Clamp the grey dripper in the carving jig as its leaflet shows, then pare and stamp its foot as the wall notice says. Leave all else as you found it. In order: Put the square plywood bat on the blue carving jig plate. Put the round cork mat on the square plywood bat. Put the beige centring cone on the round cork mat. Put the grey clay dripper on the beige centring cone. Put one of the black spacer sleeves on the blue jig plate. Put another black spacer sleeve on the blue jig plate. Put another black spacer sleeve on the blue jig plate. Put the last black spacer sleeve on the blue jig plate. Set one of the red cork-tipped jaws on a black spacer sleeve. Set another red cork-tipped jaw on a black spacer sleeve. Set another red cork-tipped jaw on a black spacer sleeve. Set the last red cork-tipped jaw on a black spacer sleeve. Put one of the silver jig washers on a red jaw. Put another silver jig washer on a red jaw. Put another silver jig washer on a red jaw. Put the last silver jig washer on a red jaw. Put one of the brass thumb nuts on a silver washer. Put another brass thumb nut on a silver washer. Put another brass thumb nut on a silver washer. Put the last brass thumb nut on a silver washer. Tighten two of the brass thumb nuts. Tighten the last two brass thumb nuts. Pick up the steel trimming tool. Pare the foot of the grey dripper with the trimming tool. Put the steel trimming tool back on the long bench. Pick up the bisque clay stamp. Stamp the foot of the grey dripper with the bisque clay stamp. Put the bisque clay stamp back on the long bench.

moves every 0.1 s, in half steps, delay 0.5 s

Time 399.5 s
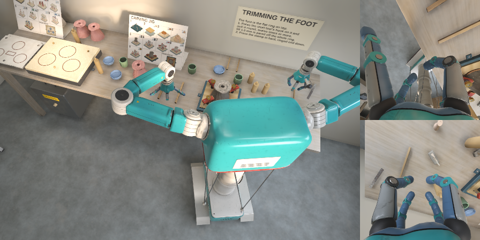C559 R669769470500600500421500562038t500474623i525500623m500526623r474500624e722711420 L483771455500600500499500600022t500518611i594500610m500483611r406500610e437709400

Lt500516510i494500505m500481512r507500505
Lt500538514i485500510m500460515r515500510
Lt500545509i481500510m500452508r518500510
Lt500536503i484500509r514500507
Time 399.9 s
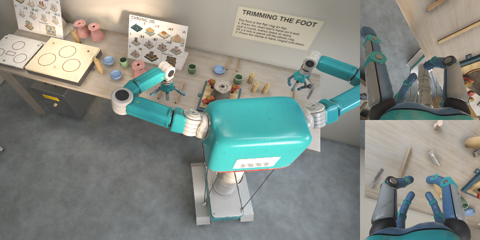C559 R669769470500600500421500562038t500474623i525500623m500526623r474500624e722711420 L483772455500600500499500600022t500518611i594500610m500483611r406500610e437709400

Lt500523497i491500504m500477496r507500502
hold
Lm500495499
Rt500498499i503500500m500502500r498500499 L502498500t500499500i497500500m500502500r500500498
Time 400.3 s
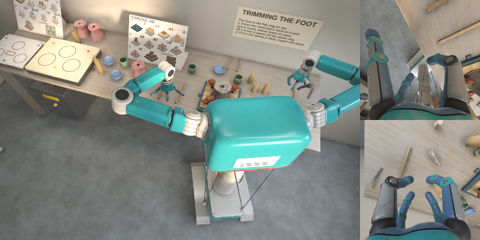C559 R669768470500600500421500562038t500474623i525500623m500526623r474500624e722711421 L483771455500600500499500600070t500542624i585500617m500458625r417500619e437709400

R481498504500486500500t500495499i506500500m500506500r494500499 L508498502500496500500t500487500i489500500m500512500r509500499
R457500512500466502500t500495500 L516498501500490498500i488500500r512500500
R424502521499440504500 L522498502500486498500t500489500i489500500m500511500r511500500
R400502531499422506500 L524498503500484498500t500494500i489500500m500511500r511500500
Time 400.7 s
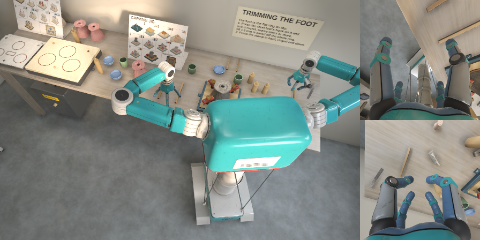C559 R669769470500600500421500562038t500474623i525500623m500526623r474500624e722711421 L483772455500600500499500600126t500571624i573500623m500429623r429500625e437709400

R385502536501410506500 L528498504502482498500t500495500i489500500m500511500r511500500
R378502537501406506500 L534498505502480498500t500495500i489500500m500511500r511500500
R377504534503404507500 L540498504501476496500t500495500i489500500m500511500r511500500
R376504536504402509500e404522581 L542498504501472496500t500494500i489500500m500511500r511500500
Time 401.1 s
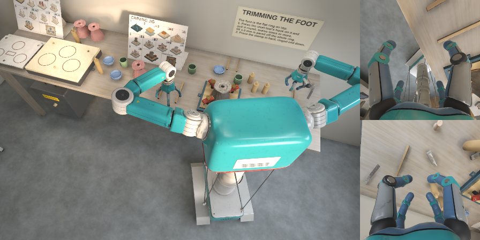C559 R662769472499600500412499547047t500469623i530500623m500530623r470500623e718715429 L485772455500600500494500600109t500561624i562500624m500439623r438500623e437710402

R376502536504402509500 L544498505501470496500t500492500i489500500m500511500r512500500
R376502536506404509500 L546498505501470496500t500491500i488500500m500512500r512500500
R379510535506406509500 L548498504501470496500t500491500i489500500m500510500r511500500
R383518534508410510500 L550498504501468496500t500491500i495500500m500506500r506500500
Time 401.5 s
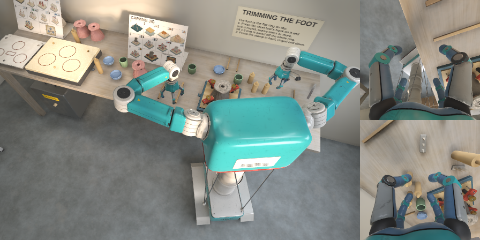C559 R641770478496600497400495491049t500469623i531500623m500531623r469500623e707722445 L491772456501600501482499598093t500555624i552500624m500449623r449500623e438712405

R405540528508426510500 L550498506501468496500t500488500i495500500m500504500r504500500
R431562519505446507500 L550498506501468496500t500497499i494500499m500506499r505500499
R463568511503468505500 L550498504501468496500t500491497i483500495m500516495r516500495
R487558504 L550498504499468494500t500498499i498500499m500502499r502500499
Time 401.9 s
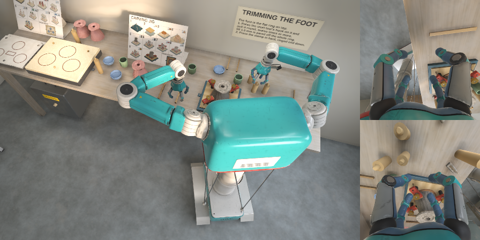C559 R611772487491599495438490422049t500468623i531500623m500531623r468500623e679728463 L501772458504600502459500591069t500546624i538500624m500463624r463500624e441715415

R498534498502498502500 L550498506499468494500t500491498i492500497m500508497r508500497e529504538
R501512496 L552498506499468496500t500499501i508500502m500492502r492500502
L550502506501468496500
L546508505501470496500
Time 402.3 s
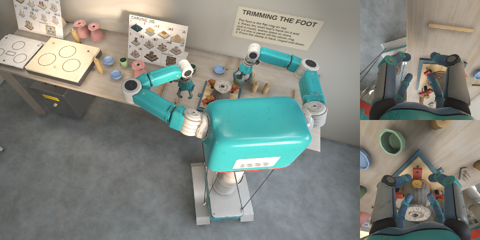C559 R592782492488599493482491402049t500468623i531500623m500531623r468500623e664735467 L512772460506600503439501579053t500536623i531500623m500469623r469500623e446718424

L544508505499472494500
L544508505499472494500
L538514504499474496500
L532520502498478498500
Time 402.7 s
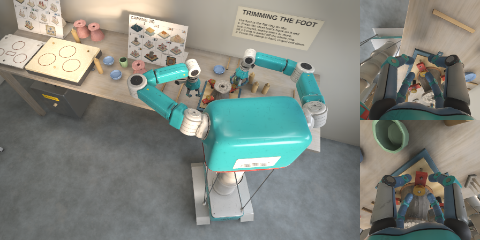C559 R591789493487599493485491402049t500468623i531500623m500531623r468500623e664737466 L522772461508600504424504565040t500530622i524500621m500476621r476500621e450719430

L526526501498484498500
L520528500500488498500
L516528499500490498500
L514526501500492498500
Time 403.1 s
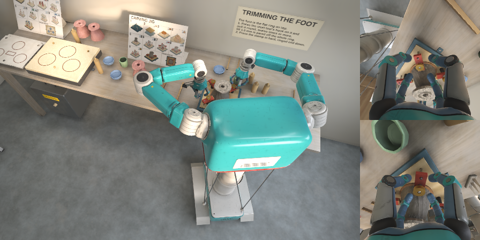C559 R591789493487599493485491402049t500468623i531500623m500531623r468500623e664737466 L532775462511599506411507545049t500531623i531500623m500469623r469500623e458723438

L508524500500494498500
L502520498
L500518498
L500516498
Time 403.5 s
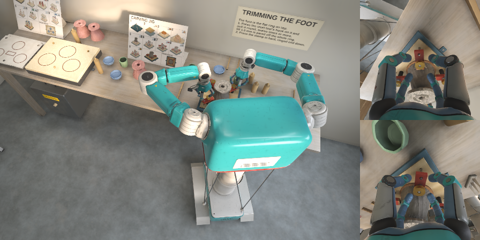C559 R591789493487599493485491402049t500468623i531500623m500531623r468500623e664737466 L538781463512599506406509534049t500531623i531500623m500469623r469500623e462728441

L500510498
hold
hold
hold
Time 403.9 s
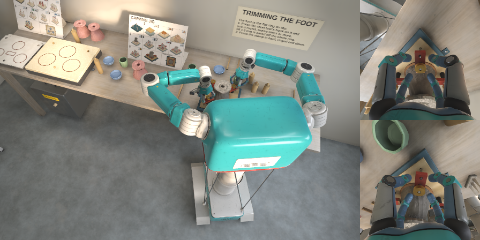C559 R591789493487599493485491402049t500468623i531500623m500531623r468500623e664737466 L539786463512599507405510530049t500531623i531500623m500469623r469500623e462731441

hold
hold
L498496498
hold
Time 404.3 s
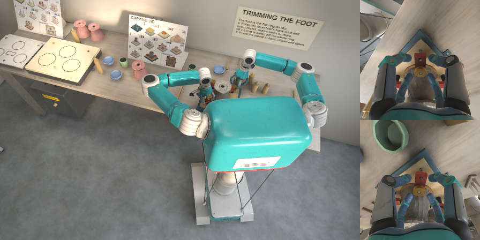C559 R591789493487599493485491402049t500468623i531500623m500531623r468500623e664737466 L539788463513599507405510530049t500531623i531500623m500469623r469500623e462733441

hold
R496510501502488500500 L504510501
R493522503504478501500 L507522504
R494524501502482500500 L508524502
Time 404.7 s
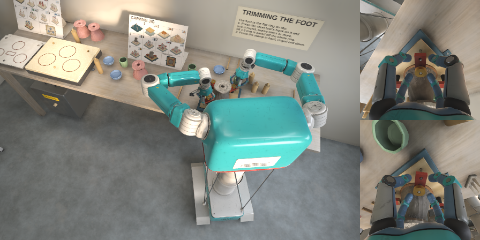C559 R591789493487599493485491402049t500468623i531500623m500531623r468500623e664737466 L539788463513599507405510530049t500531623i531500623m500469623r469500623e462733441

R496516497 L504516501
L502506498
R500500498
L500498498
